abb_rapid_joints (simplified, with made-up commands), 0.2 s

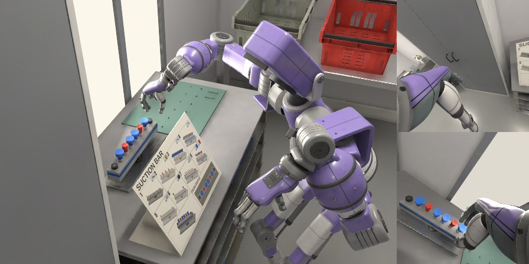R joints 121 82 -83 124 59 -93 81, 461 -391 1015, 0 0 -100, 74 -68 0, 38, tips 15 20 124, 23 73 125, 6 73 125, -10 40 66. L joints 111 69 -24 103 80 -115 23, 434 388 1221, 0 0 -100, -100 0 0, 96, tips 15 12 123, 21 -106 124, 4 -106 125, -13 -107 122. Torso joints 397. Base. Camera 832 1009 2033, -29 -73 -62, -93 37 0
T_ROB_R: MoveAbsJ [121.4,82.4,-82.7,123.7,58.7,-93.0,80.6], v10, fine, tool0;
T_ROB_R: g_MoveTo 38.2;
T_ROB_R: Set_thumb [15.1,20.2,124.2];
T_ROB_R: Set_index [23.4,73.3,125.5];
T_ROB_R: Set_middle [5.9,73.4,125.0];
T_ROB_R: Set_ring [-9.9,40.4,65.7];
T_ROB_L: MoveAbsJ [111.3,69.0,-24.5,103.0,79.8,-115.0,23.0], v10, fine, tool0;
T_ROB_L: g_MoveTo 96.0;
T_ROB_L: Set_thumb [15.0,12.0,123.1];
T_ROB_L: Set_index [21.1,-105.7,124.2];
T_ROB_L: Set_middle [4.0,-106.2,125.3];
T_ROB_L: Set_ring [-12.5,-106.9,121.5];
Set_torso [397.4];
Set_base [0.0,0.0,0.0];

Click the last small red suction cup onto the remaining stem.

Stop;
